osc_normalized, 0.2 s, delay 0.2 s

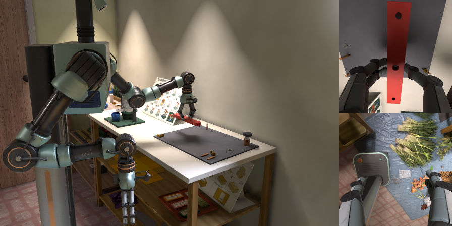R 185 -260 825, 0 -6 -100, 1 -100 6, 126, tips 0 -75 146, 12 74 147, -12 74 147. L 545 432 944, 0 0 -100, -90 -44 0, 30, tips 0 24 145, 12 -23 146, -12 -23 146. Base. Camera 183 -1168 1426, 16 95 -27, 99 -16 1

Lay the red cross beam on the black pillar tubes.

[0.000, 0.000, 0.000, 0.000, 0.000, 0.000, -1.00, 0.000, 0.000, 0.000, 0.000, 0.000, 0.000, 0.000, 0.000, 0.000, -0.001, -0.003, 0.001, 0.000, 0.000, 0.000, 0.76, 0.000, 0.000, 0.000, 0.000, 0.000, 0.000, 0.000, 0.000, 0.000, 0.000, 0.000, 0.000]
